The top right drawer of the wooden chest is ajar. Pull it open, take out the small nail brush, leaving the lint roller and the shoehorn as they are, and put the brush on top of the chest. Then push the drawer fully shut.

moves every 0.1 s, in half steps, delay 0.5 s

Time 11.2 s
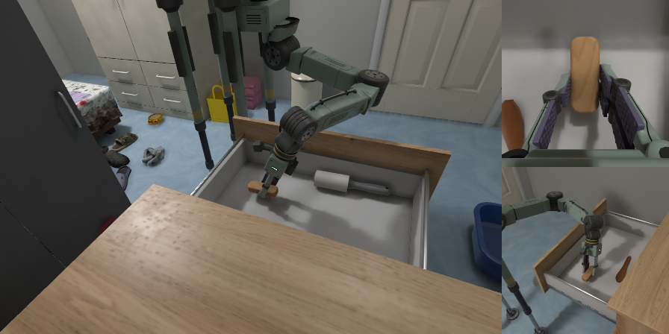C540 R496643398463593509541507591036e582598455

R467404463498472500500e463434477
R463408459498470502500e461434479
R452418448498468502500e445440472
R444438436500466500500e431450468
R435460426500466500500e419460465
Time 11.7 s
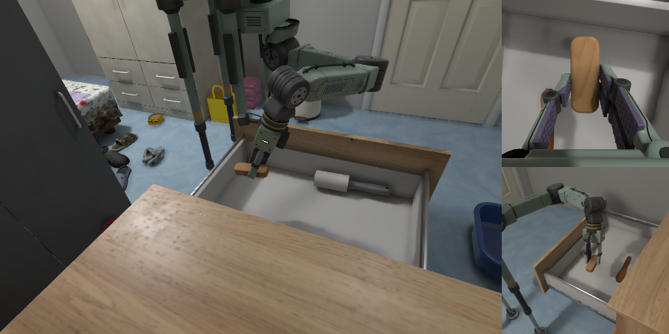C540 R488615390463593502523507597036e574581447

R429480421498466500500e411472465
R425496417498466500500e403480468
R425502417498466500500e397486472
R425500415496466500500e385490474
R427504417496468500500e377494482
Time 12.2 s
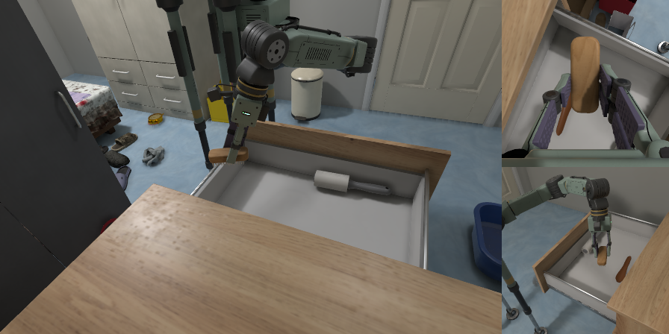C540 R476593376463593492493506600036e557565439

R433514424498472500500
R448524440496478498500
R471536463496486498500
R487540482
R500528494498498500500
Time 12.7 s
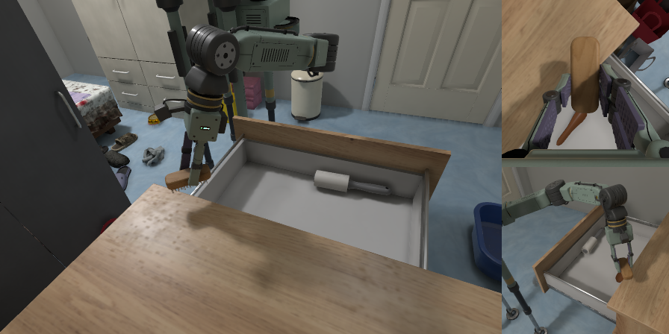C540 R455591354468593481463506593036e526562432

hold
R502502500
hold
hold
R500500500
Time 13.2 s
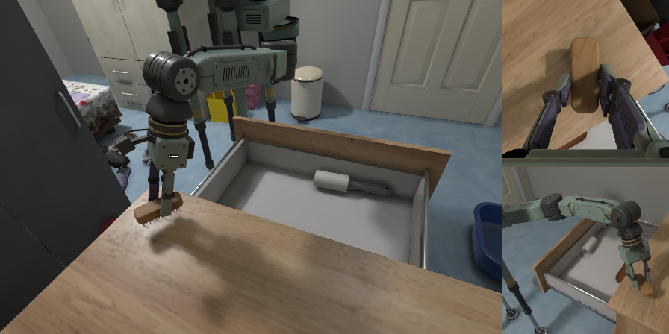C540 R445599343471593475450507586036e512565431

R500502500
R500508500
R500512500
R500512500
R500510500
R500510500
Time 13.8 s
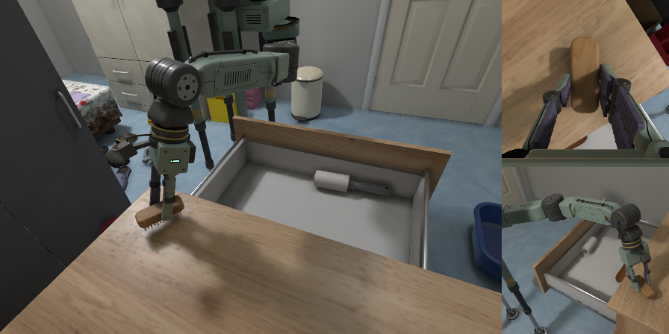C540 R446599343471592475450508586036e512565431

R500500500
hold
hold
hold
hold
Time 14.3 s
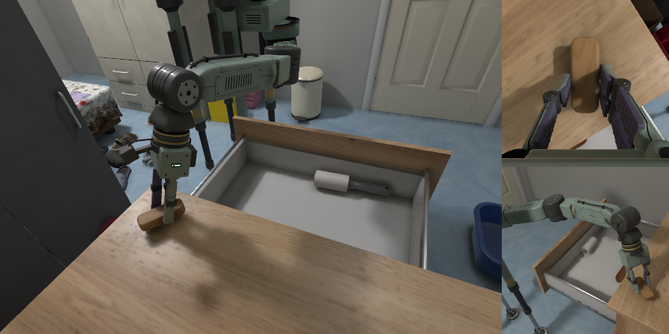C540 R446602343471592475450508586036e513567430

hold
R500500500500500500521
hold
hold
hold
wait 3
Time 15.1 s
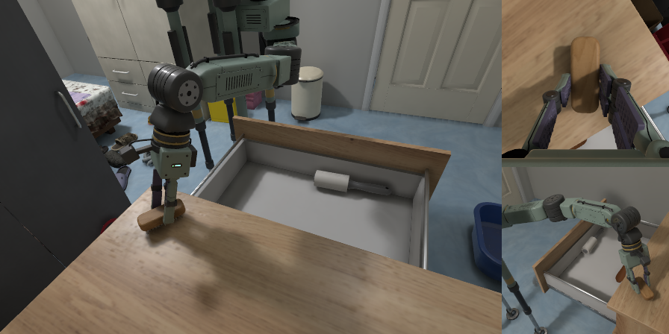C540 R446602343471592475450508586040e513567430

hold
R502476502
R506450506
R523434523500500502500
R543436538498498504460
R566460554496498508500e637484513
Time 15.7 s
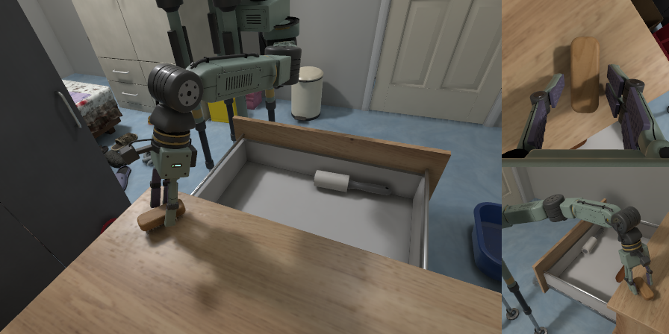C540 R446602343471592475450508586057e513567430

R572490563494498510500e653500520
R576500567494498510500e650482541
R570502563496500510500e627434567
R572506565498500510500e611414586
R581510569498498512500e605432594
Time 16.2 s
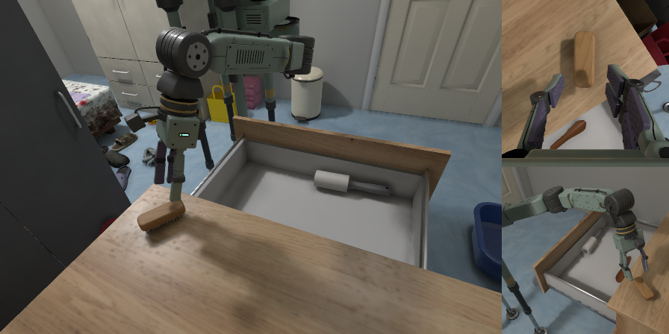C540 R454588350468591473449508585053e529561432

R585512573496498512500e603460594
R585510575496498512500e601482594
R581510573496498512500e595502593
R583512573496498512500
R585512575494498512500
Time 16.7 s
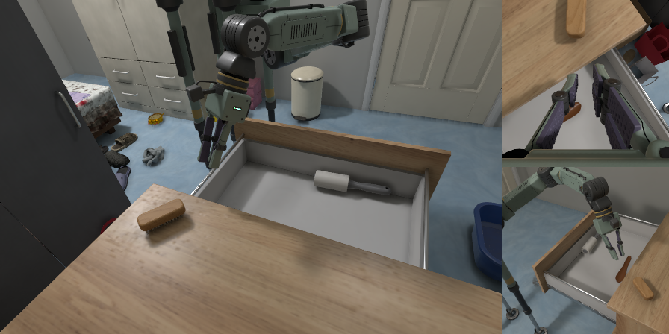C540 R474588368460586467446508584017e563546451

R583510573494498512500
R581512573494498512500e570546606
R583514573496498512500e564548616
R583512573494498512500e552550622
R581512573494498512500e542560623
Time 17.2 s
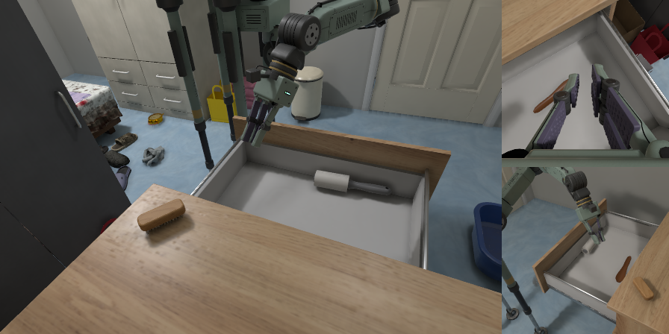C540 R497591388452579461443506582017e589547477

R583512573494498512500e532576619
R581512571494500512500e522584619
R581512573494500512500
R583512575494498512500
R583520571495498514500
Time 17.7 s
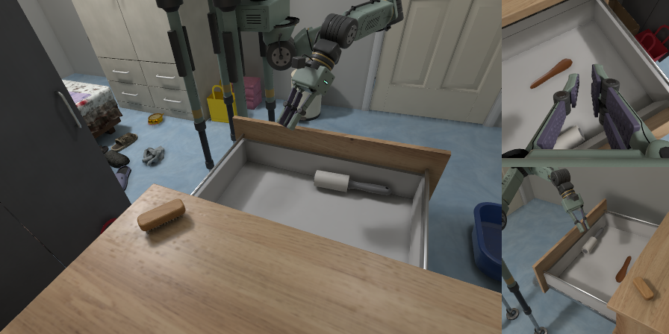C540 R519594408445570455440505580017e605561509

R576534567495498514500
R562558552494498512500e467592583
R539584531496498510500e468584559
R518602511496500508500e469594531
R504604500498500506500e473590515
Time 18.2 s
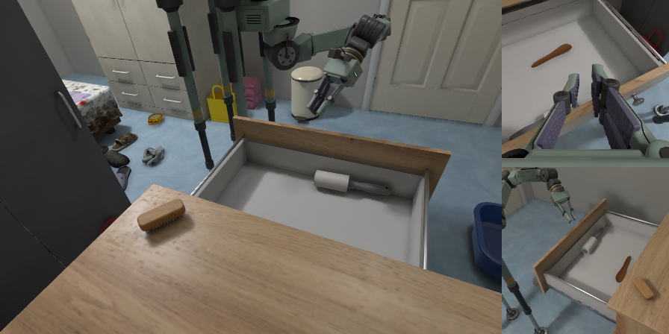C540 R541598427438560450438503579017e607586541

R498588492498498504500
R493560486
R494534488500500500500
R498514494
hold
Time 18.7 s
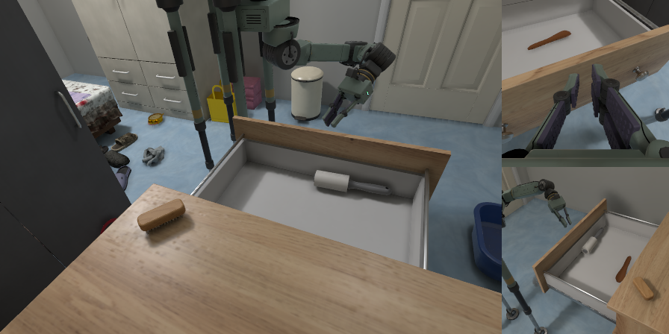C540 R551620434433551446437500578017e598612555

hold
R500500500
R496500492
R489500478
R483502463
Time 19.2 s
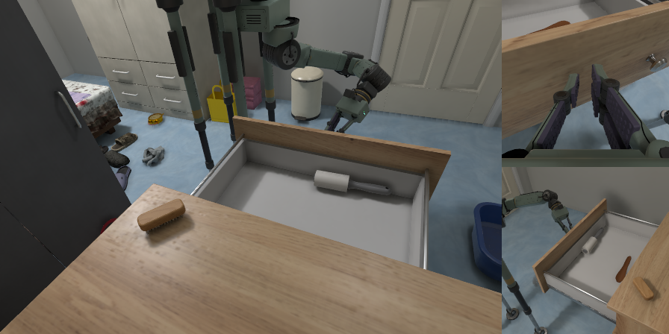C540 R550629432433550445437500578017e597617554

R476502449
R457500426
R445500410e532486397
R440500400498500502497e530478387
R440500400498500502496
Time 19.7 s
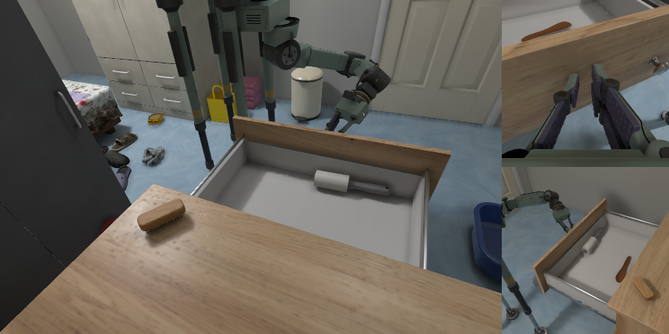C540 R549629429433551445437500577015e598616550

R440500398498500502509
R444500396
R444500398500500500500e496482380
R444500396e488480380
R444500398e480484387
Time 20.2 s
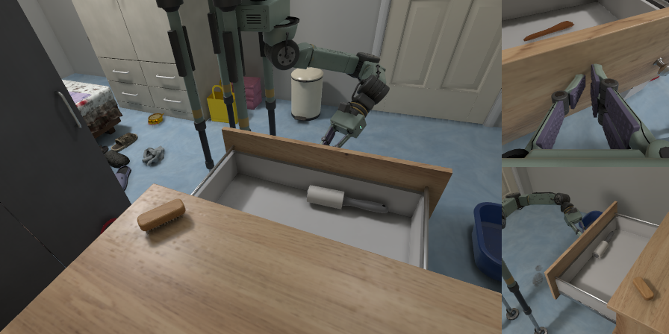C540 R538629407433550446437500578012e606612525

R444500398e472488391
R444500400e466490397
R444500398e458492397
R444500398e450494400
R446500400e445496406
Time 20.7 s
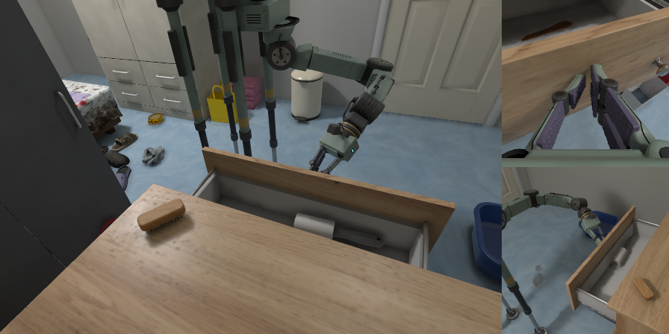C540 R525629380433551446437499578014e604608495

R451500412e447494420
R457500424e452492434
R464500439
R472500457
R479500469
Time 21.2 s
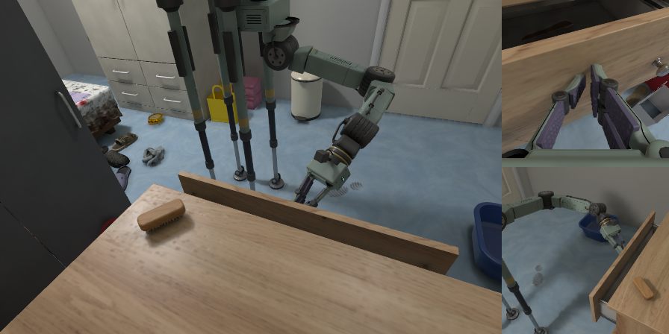C540 R513629355433551446437499578014e592606469

R481500475
R481500475
R481500477
R483500479
R483500481
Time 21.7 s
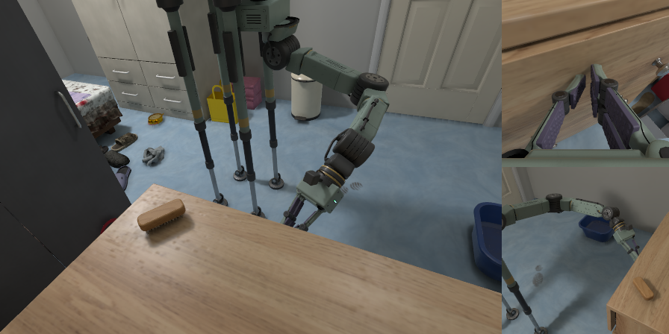C540 R507629341433551446437499578014e583605457

R485500485
R485500485
hold
hold
R494492504498498500540
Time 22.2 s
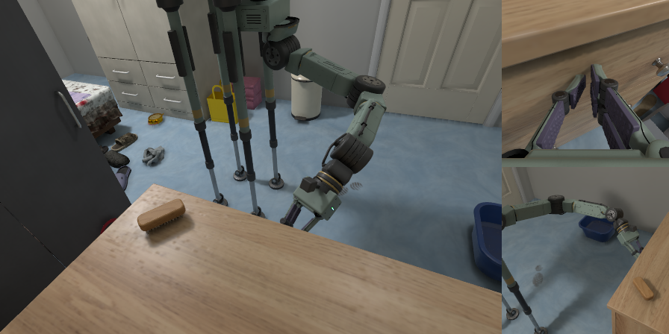C540 R505629337433551446437500578014e580605454

R503480524498498500540
R522470551500498500540e546480542
R537464571500498500540e558478560
R541462577500498500540e559482568
R537464575502500502538e550488566
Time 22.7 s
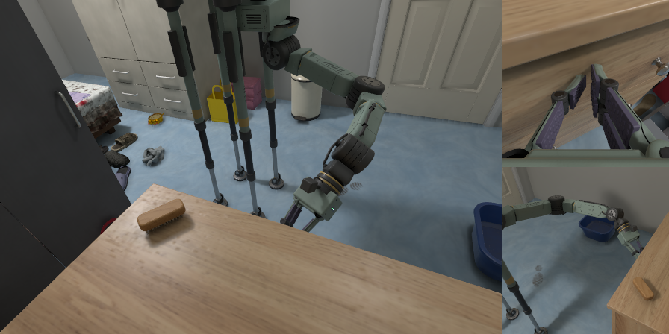C540 R504628338432550446438500578015e580605454

R528472557e536488551
R519480539500502500500e521492531
R509490520
hold
R500500502
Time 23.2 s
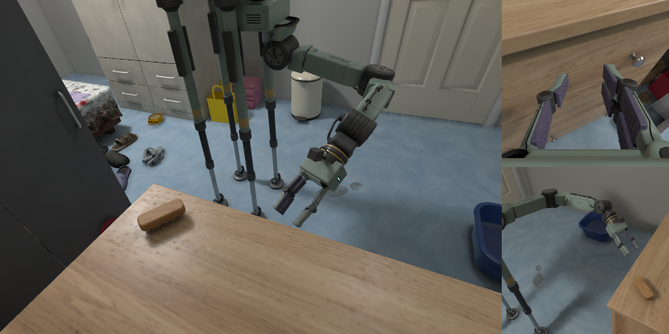C540 R512619355433550445436500577055e594600469

hold
hold
hold
hold
hold
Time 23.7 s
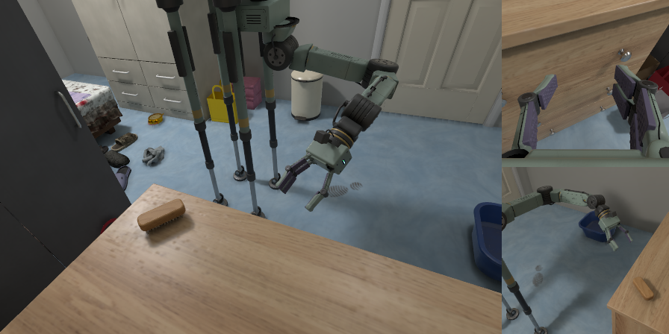C540 R515616360433550445437500577075e597599474

hold
hold
hold
hold
hold
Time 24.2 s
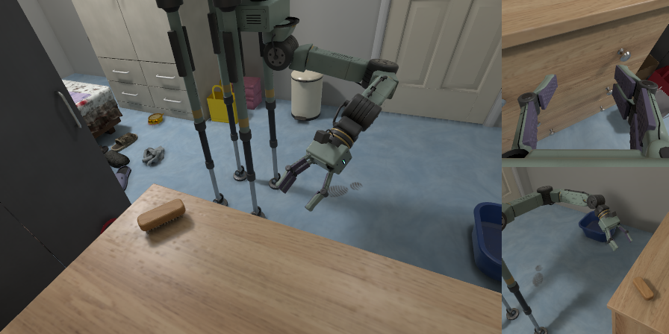C540 R515616360433550445437500577075e597599474

hold
hold
hold
hold
hold
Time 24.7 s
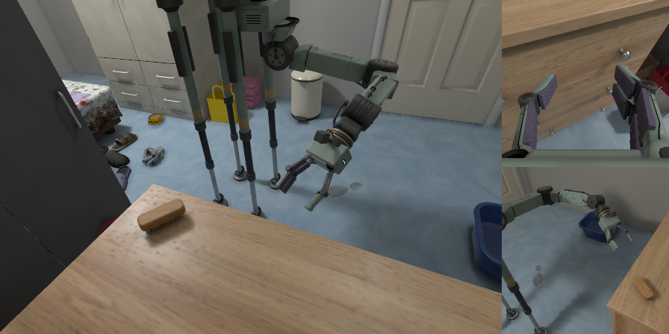C540 R515616360433550445437500577075e597599474

done
